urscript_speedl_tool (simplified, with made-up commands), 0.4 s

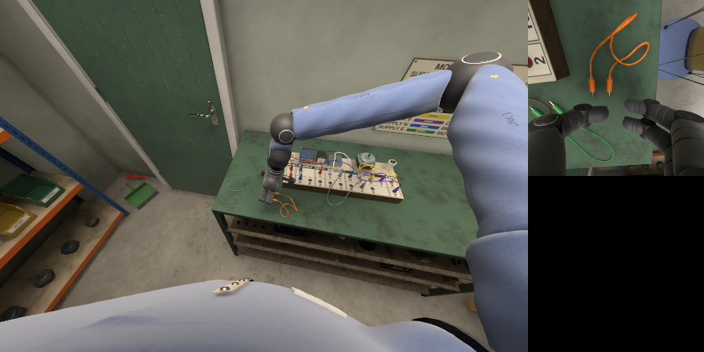R 21 679 429, -11 99 3, -34 -1 -94, 20, tips 0 -22 159, 15 21 160, -15 21 160. Base. Camera 752, 0 79 62, 100 0 0

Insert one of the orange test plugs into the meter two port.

speedl(in_tool([0.103, -0.034, 0.086, 0.00, 0.00, 0.00]), a=5)
rq_move(221)
set_thumb([0.000, 0.000, 0.000])
set_index([0.000, 0.000, 0.000])
set_middle([0.000, 0.000, 0.000])
set_base([0.000, 0.000, 0.000])
